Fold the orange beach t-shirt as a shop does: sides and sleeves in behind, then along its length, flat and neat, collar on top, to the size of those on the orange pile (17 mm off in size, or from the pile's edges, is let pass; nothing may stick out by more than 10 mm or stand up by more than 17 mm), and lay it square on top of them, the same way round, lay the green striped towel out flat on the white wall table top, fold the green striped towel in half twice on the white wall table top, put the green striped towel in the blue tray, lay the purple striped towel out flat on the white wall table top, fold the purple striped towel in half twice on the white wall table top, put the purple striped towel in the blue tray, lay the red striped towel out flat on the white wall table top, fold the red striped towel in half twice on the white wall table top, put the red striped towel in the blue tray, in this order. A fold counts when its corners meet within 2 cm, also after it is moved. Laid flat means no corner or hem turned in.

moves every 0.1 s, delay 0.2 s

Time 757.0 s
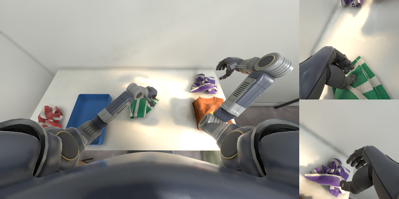C562 R602607352500599514501486599047t515516624i521577626m504577625r488578622l473580609e575619280 L505659338500600500428499431009t515468625i521442626m503444626r488443621l473443609e427622272 E500562

L497501497t500499499i500508498m501508498r500505500l500505500
Lt500493498m501505497r500506500
Lt500485496i499509497m500507497r500505500
Lt501479494i498511496m500508496
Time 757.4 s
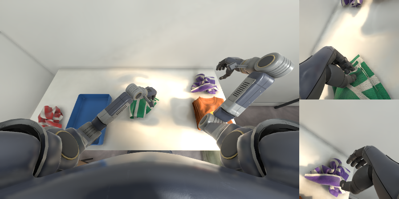C562 R602607352500599515501486599047t515516624i521577626m504577625r488578622l473580609e575619280 L504659338500600500428499431006t516468625i522447626m504447627r488449622l472450610e427623270 E500562

Lt501478493i498513495
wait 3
L498499500
L497497499501500500500
L497493498501500499500m502509496
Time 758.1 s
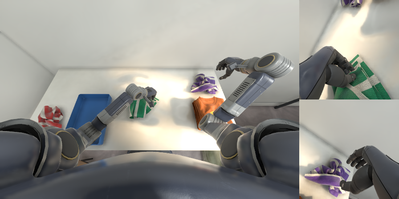C562 R602607353500599514501486599047t515516624i521577626m504577625r488578622l473580609e575619280 L504659337500600499428499431003t516465625i520447626m503447627r488453622l472451609e427623270 E500562

L497490497502500498500
L496488496502500498500
L496486496502500498500t501479493
L497487496e496500498
